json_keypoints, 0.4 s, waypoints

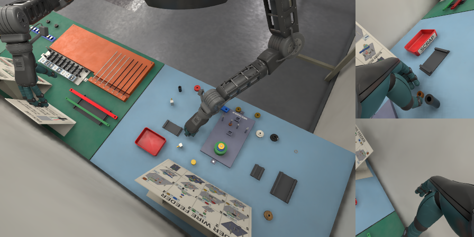R 405 -467 411, 0 0 -100, 100 0 0, 96, tips 15 -12 123, 21 106 124, 4 106 125, -13 107 122. L 399 25 29, 0 1 -100, -65 76 0, 24, tips 15 -27 124, 23 -67 126, 6 -67 125, -10 -40 66. Base. Camera 751 64 974, -40 -12 -91, -6 99 -10
{"right": {"points": [405.0, -466.5, 531.0, 347.0, -466.6, 411.0, 463.0, -466.5, 411.1], "thumb": [14.9, -12.0, 123.1], "index": [21.1, 105.6, 124.2], "middle": [3.9, 106.3, 125.3], "ring": [-12.5, 106.7, 121.6]}, "left": {"points": [398.0, 23.9, 149.2, 384.1, 41.6, 29.3, 413.0, 8.0, 29.1], "thumb": [14.6, -27.3, 124.0], "index": [23.4, -66.7, 125.6], "middle": [6.4, -66.6, 125.1], "ring": [-9.9, -40.4, 66.0]}, "base": [0.0, 0.0, 0.000]}

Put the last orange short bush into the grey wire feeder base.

{"left": {"points": [398.4, 24.3, 129.8, 384.5, 41.9, 9.9, 413.3, 8.4, 9.7], "thumb": [14.6, -27.1, 124.2], "index": [23.5, -66.9, 125.5], "middle": [6.3, -66.4, 124.7], "ring": [-9.9, -40.5, 65.9]}}
